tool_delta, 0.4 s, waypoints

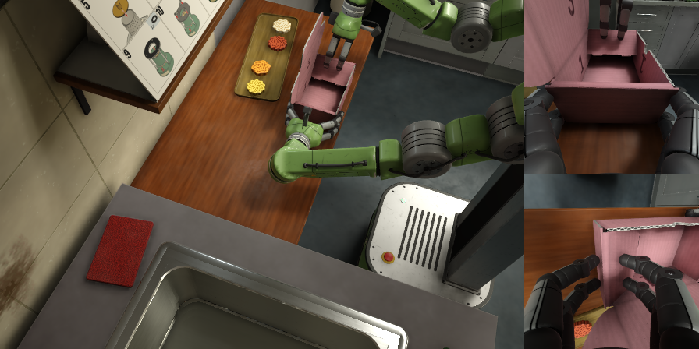R 210 947 963, -19 95 -25, -32 -30 -90, 24, tips 18 -22 146, 18 17 145, -18 23 147, -18 -24 147. L 147 982 804, 35 32 88, 93 0 -37, 116, tips 18 68 147, 18 -64 146, -18 -65 147, -18 65 147. Base. Camera 1831, 0 85 53, 100 0 0

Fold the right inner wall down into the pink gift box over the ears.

R501496519535498500511t500500500i500512503m500500500r500500500 L500500500500501500485t500481504i501540502m500541501r501459501
